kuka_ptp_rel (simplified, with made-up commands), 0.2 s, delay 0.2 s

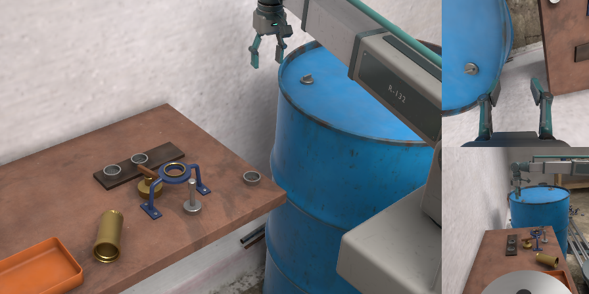R joints 12 94 167 79 0 -94 2, 738 -149 214, 0 0 -100, 24 97 0, 58. Torso joints 631. Camera -279 803 929, 64 -50 -58, -61 -79 1

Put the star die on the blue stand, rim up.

PTP_REL {A1 -3.45, A2 -1.12, A3 -14.3, A4 -13.2, A5 -0.16, A6 1.24, A7 6.69}
